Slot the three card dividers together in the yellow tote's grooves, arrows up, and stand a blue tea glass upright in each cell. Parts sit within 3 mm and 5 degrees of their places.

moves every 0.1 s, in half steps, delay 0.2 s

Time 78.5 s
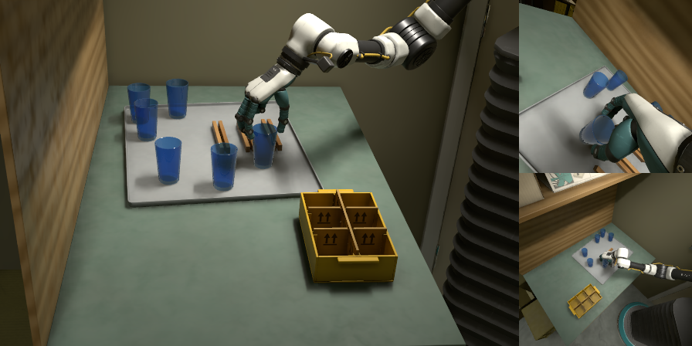C530 R511667587500600500409500460054t515511625i523580625m506580625r490540566l479539560e597634644

R503498500t500504500i500495500m500495500
Rt500501500i501500500m501500500
Rt500505499i500499499m500499499l500500499
Rt500510499i500497499m500497499r500500497l500500498
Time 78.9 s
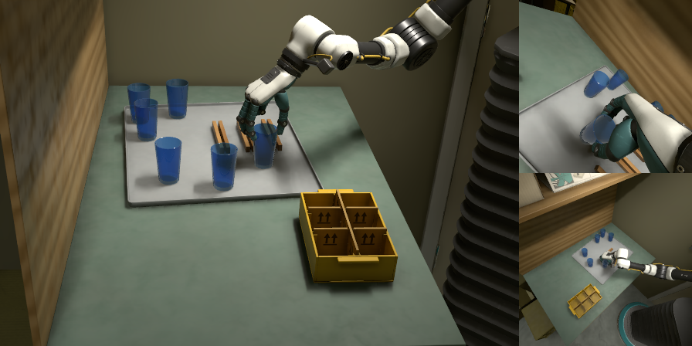C530 R511667587500600500409500460048t515513625i523576626m506576625r490540566l479539560e597634644

R503486500t501512499i499495500m500495499l501500497
R503466500i499495500r500500497
R517446490500494500500t501512499i499493500m500493499r500500497l501501497
R544438475500484500500i499492499r500500497
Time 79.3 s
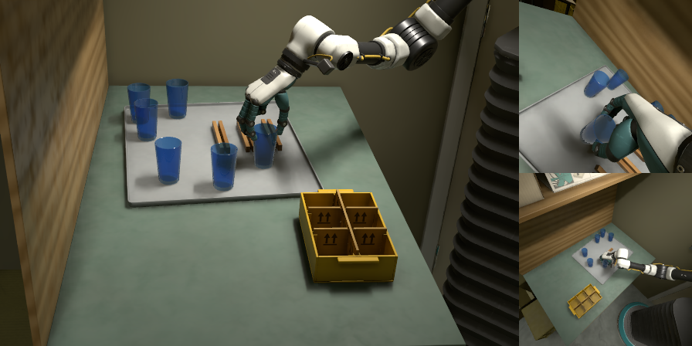C530 R511667587500600500409500460047t515514624i524576625m506576625r490540564l479539558e597634644

R574444458500474500500r500500497l500500498
R595458447500470500500r500500497l500500498
R604470439500470500500
R601476433500470500500
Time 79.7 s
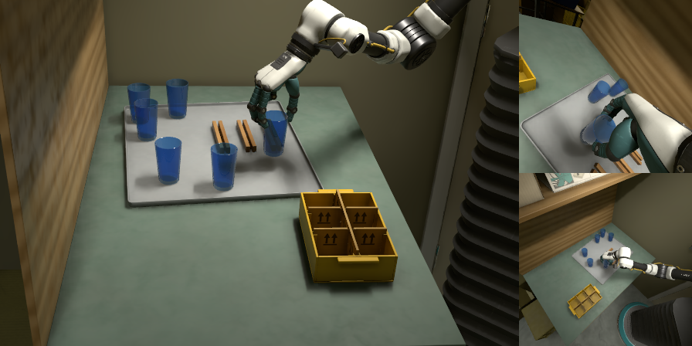C530 R518657583500600500413500451046t515514625i523575626m506576625r490540560l479540554e597635644

R594480423501468498500i500494499r500501498l500501498
R582480412501468498500
R569478402500468500500
R557480395500468500500r499501499l500501499
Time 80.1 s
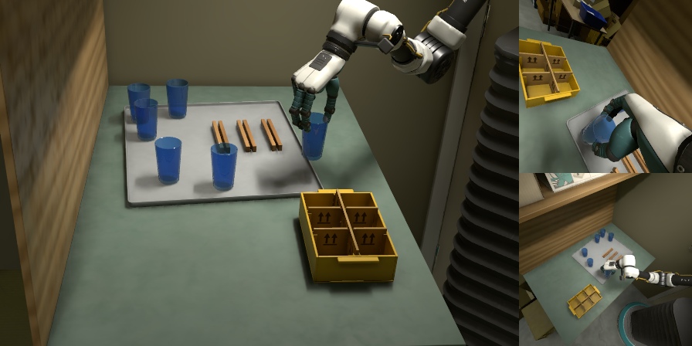C530 R538652570500600500425500434046t515514625i524575626m506576625r490540558l479540552e607640634

R546482389500468500500
R537482385500470500500
R531488393498472499500i499494499r500502500
R526500412500480500500
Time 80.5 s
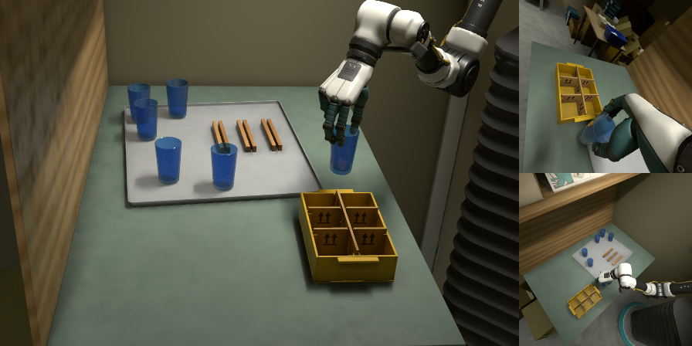C530 R550649546500600501444500417046t515514625i524575626m506576625r490541556l478541551e617637608

R519506442500488500500
R511502473
hold
R503496502
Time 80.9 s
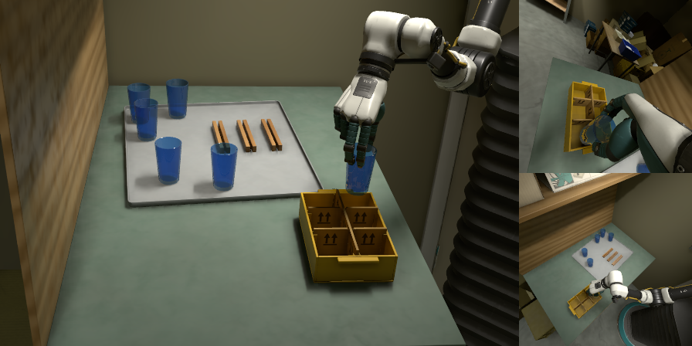C530 R554649531500600501454501411046t515514625i524575626m506576625r490543556l478542551e619633599

hold
hold
hold
R503524500500498500500
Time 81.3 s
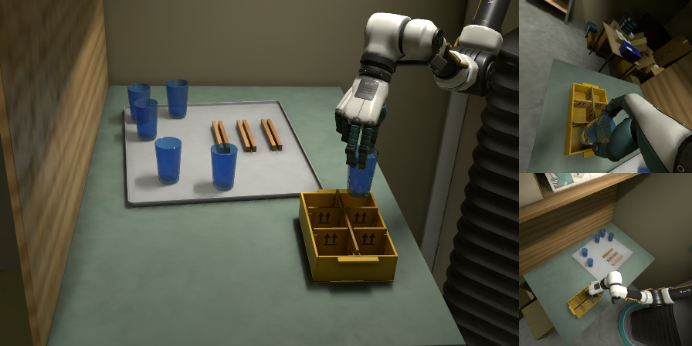C530 R554649530500600501454501411046t515514625i524575626m506576625r490543556l478542551e619633599

R504550501
R503566502500498500500
R503558500
R503548500
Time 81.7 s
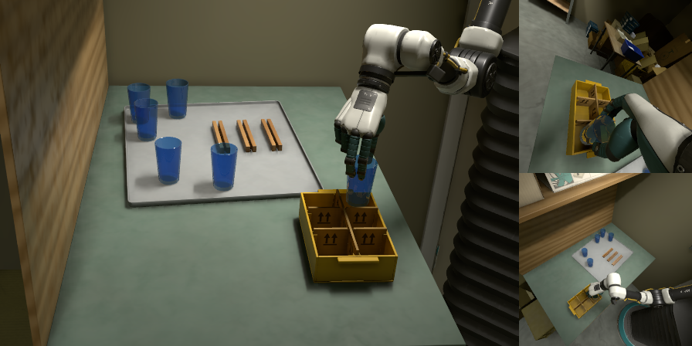C530 R555656530500600501455501411046t515514625i524575626m506576625r490543556l478542551e620634600

R503534500
R504524501t502513498r500500499
R504516501t502509499i499495499m500495499
R503508500t500503500i500498500m500498500r500501500
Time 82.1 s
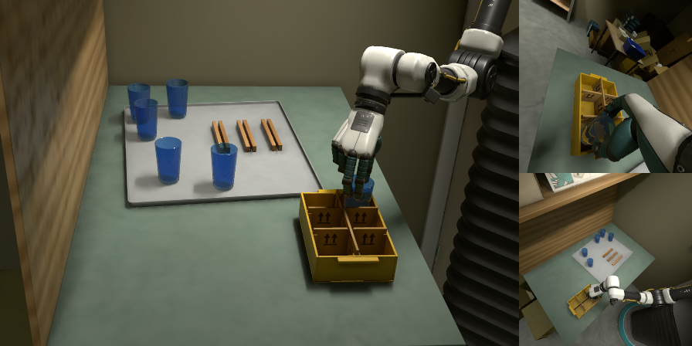C530 R555666530500600501455501411046t516514625i524575626m506576625r490543556l478542551e621636603

R503502500t499499500i500501500m500501500r500500501
Rt499497500i500504500m500504500
Rt500496500i500506500m500506500
Rt500493500i500510500m500510500r500500503l501498502
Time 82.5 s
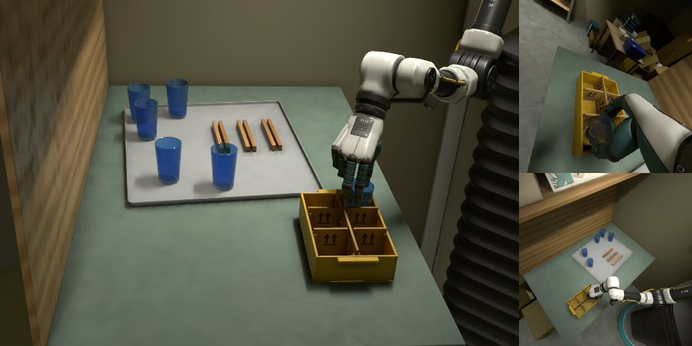C530 R555668530500600500455500411049t516512625i524576626m506576626r490543557l478542551e621636603

Rt500496500m500507500r500500504l500498505
Rt500499500r500500504l500499504
R503486500r500498505l500499506
R503470500
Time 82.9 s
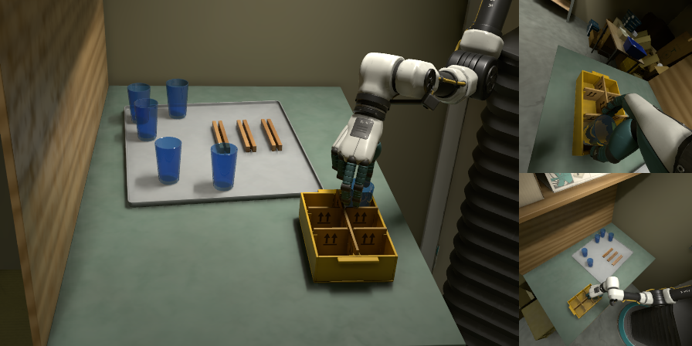C530 R555668530500600500455500411064t515506625i524585626m506586625r490543560l478540554e622637604

R494456505500504500500t500497500i500503500m500504500r500498503
R475454519500510500500r500500502
R454466538500518500500r500500502
R435486556500522500500l501500501
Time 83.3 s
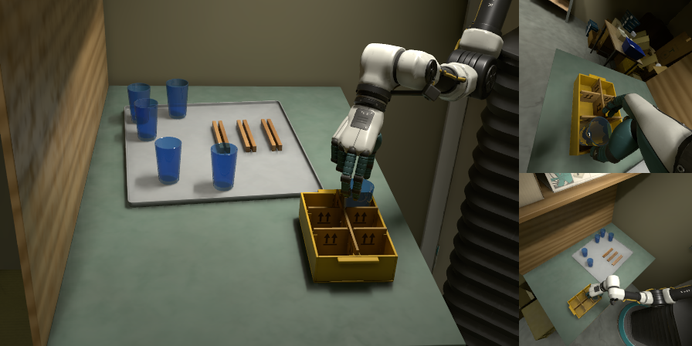C530 R554662531500600500454501411067t515506625i524588626m507588626r490540565l478539559e621636603

R428500561500524500500
R436504557500522500500
R459502537500514500500
R482498517
